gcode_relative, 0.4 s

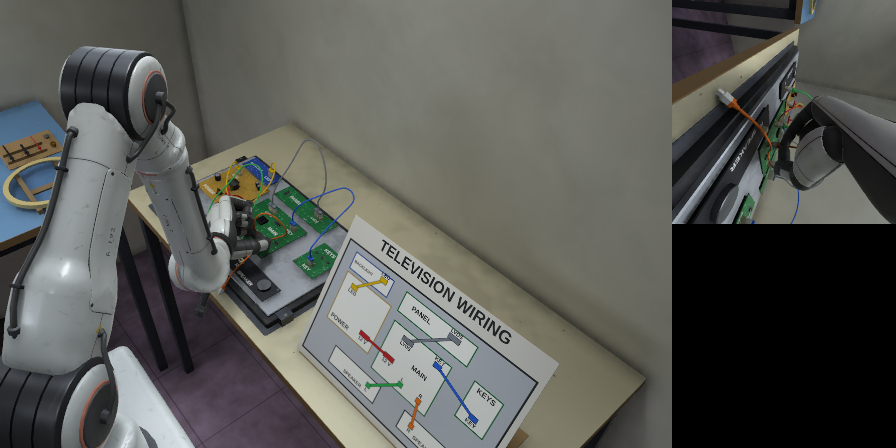R 561 390 67, 87 2 -50, -2 100 1, 0, tips 25 58 154, 27 73 156, 9 64 89, -15 60 80, -31 59 72. Base. Camera 87 -459 967, 46 58 -67, 78 -62 0

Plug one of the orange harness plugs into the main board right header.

G91 G1 X1.6 Y-1.4 Z-2.4 A0.3 B-0.2 C0.0 S0.0
